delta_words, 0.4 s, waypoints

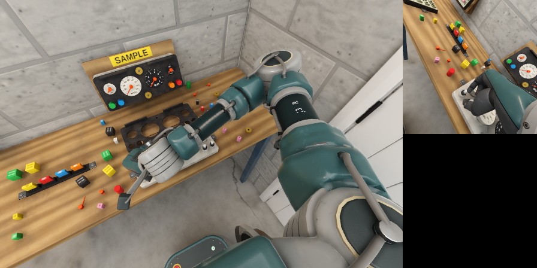R -179 523 207, 0 100 1, -86 0 51, 8, tips 15 30 124, 15 64 126, 7 43 72, -10 40 64, -21 39 58. Base. Camera 599, 0 82 57, 100 0 0

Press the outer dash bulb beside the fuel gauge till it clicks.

R away 2 tipnear 1 open 3t500498500i500501500m500500502r500500502l500500501 B500500499
